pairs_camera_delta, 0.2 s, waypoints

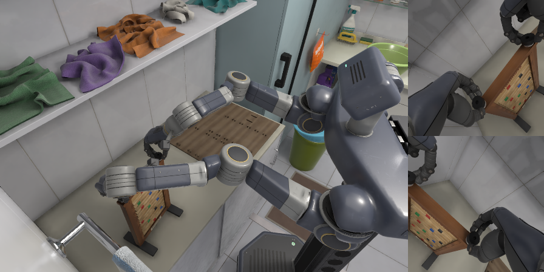R -164 68 945, -1 71 71, -95 -23 23, 22, tips 14 28 124, 24 65 125, 6 65 125, -10 43 56, -22 42 51. L -255 185 824, -1 71 70, 65 54 -53, 22, tips 15 -27 124, 24 -64 126, 6 -65 125, -10 -43 56, -22 -42 51. Base. Camera 1852, 0 -71 -70

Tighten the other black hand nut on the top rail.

R: position x=+0 y=+0 z=+0 rotation rx=+0.0 ry=-3.9 rz=-3.9 grip=-1 thumb thumb_x=+0 thumb_y=-1 thumb_z=+0 index index_x=+0 index_y=+1 index_z=+0 middle middle_x=+1 middle_y=+1 middle_z=+0 ring ring_x=+0 ring_y=+0 ring_z=+0 little little_x=+0 little_y=+0 little_z=+0 | L: position x=-1 y=+1 z=+0 rotation rx=+0.0 ry=-3.9 rz=-3.9 grip=-1 thumb thumb_x=+0 thumb_y=+1 thumb_z=+0 index index_x=+0 index_y=-1 index_z=+0 middle middle_x=+0 middle_y=-1 middle_z=+1 ring ring_x=+0 ring_y=+0 ring_z=+0 little little_x=+0 little_y=+0 little_z=+0 | base forward=+0 left=+0 turn_left=+0.0
